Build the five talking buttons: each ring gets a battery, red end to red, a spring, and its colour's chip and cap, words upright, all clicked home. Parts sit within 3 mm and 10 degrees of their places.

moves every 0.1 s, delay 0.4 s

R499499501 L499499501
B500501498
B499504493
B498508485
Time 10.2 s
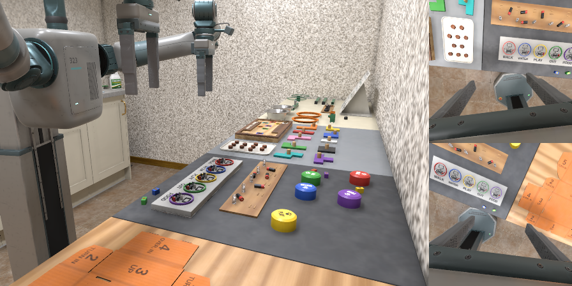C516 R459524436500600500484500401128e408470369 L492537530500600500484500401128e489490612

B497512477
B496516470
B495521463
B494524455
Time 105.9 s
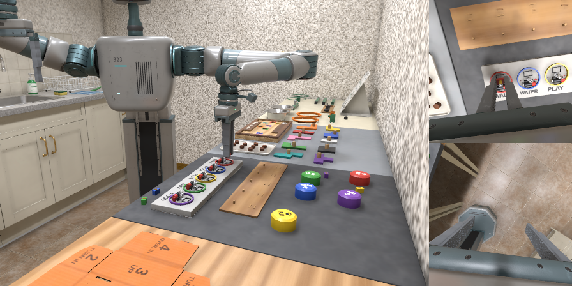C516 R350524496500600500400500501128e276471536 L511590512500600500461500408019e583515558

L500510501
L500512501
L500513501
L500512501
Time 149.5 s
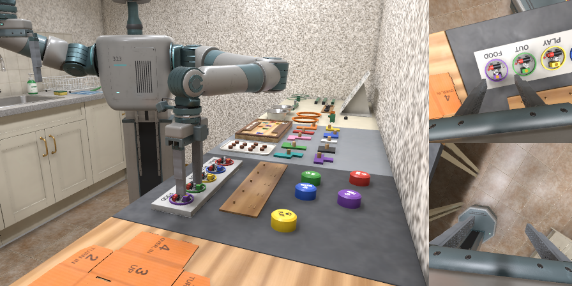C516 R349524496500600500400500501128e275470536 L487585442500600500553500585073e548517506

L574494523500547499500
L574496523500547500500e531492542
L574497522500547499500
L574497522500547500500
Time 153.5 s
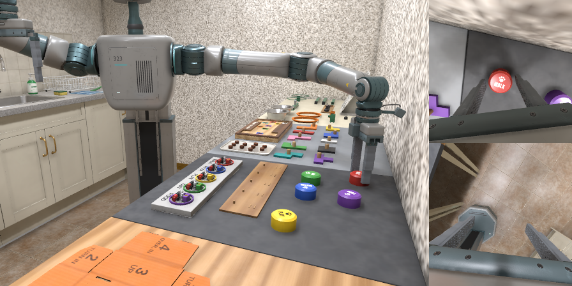C516 R350524496500600500400500501128e276470536 L611596479500600500495500400073e583516558

L499499501500500500460
L499498501500500500460
L499498501500500500490
L499498501500500500490
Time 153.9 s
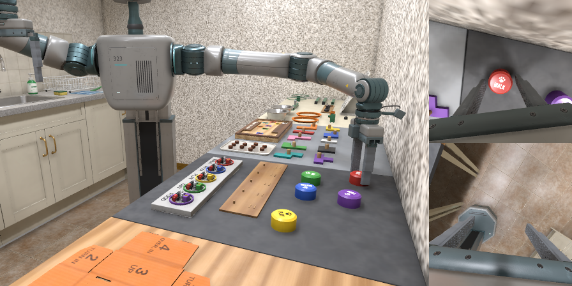C516 R350524496500600500400500501128e276470536 L611597479500600500495500400072e583516558

L499498501500500500490
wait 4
L499494501499500500500
L497488502
L485479506499499500500
L471474511
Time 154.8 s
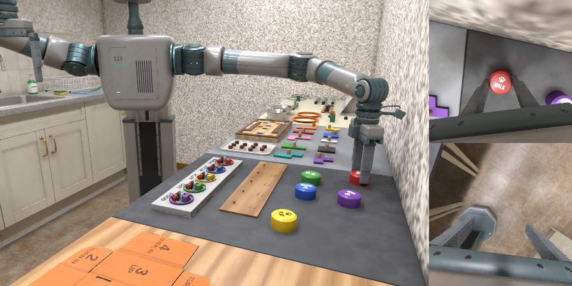C516 R350524496500600500400500501128e276470536 L611597479500600501495501400056e583516558

L452472516500498500500
L439474521500498501500
L430479524501497501500
L427482526501497501500
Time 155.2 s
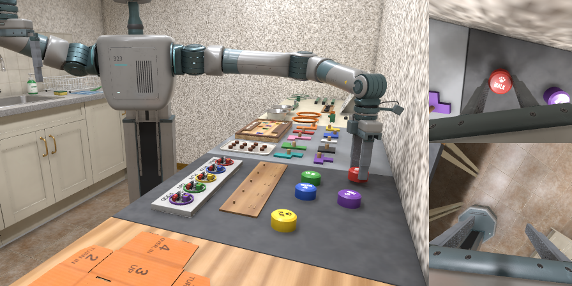C516 R350524496500600500400500501128e276470536 L607592480500600499496499400056e584514562

L425485526501497501500
L425487527501497501500
L425489527500497502500
L425491527500497502500
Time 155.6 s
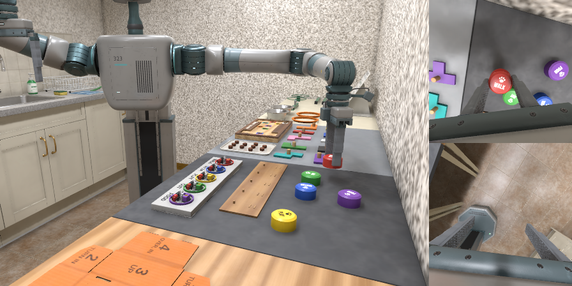C516 R350524497500600500400500501128e276470536 L585584487501600499499499400056e586511573

L425492527501497502500
L424493526501497501500
L424495526501497501500
Re501500499 L425497526e496501472
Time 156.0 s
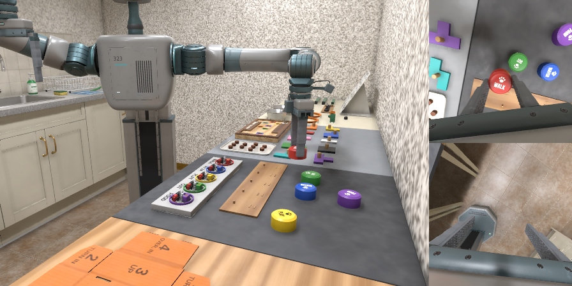C516 R350524496500600500400500501128e276470536 L559580496501600499503499400056e587510577

L429499525501498501500
L434501522501498501500
L444505517501498501500
L454508513500498501500
